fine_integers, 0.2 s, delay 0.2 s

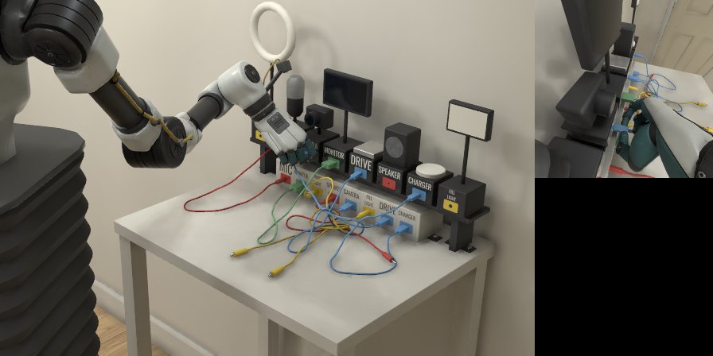R 545 -440 89, 44 -18 -88, -58 -80 -13, 0, tips 17 37 105, 22 58 108, 7 45 65, -10 42 58, -22 42 52. Base. Camera -1128 -804 809, 88 23 -41, 26 -97 1
54501,-44039,8929,28612,-9762,7530,0,1697,3707,10535,2177,5826,10841,674,4456,6533,-1044,4185,5765,-2226,4151,5159,0,0,0

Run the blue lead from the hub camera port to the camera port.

53715,-43512,10094,28595,-9384,7428,1359,1745,2643,10839,1752,6540,10724,573,4332,7474,-992,4031,6376,-2159,3965,5695,0,0,0
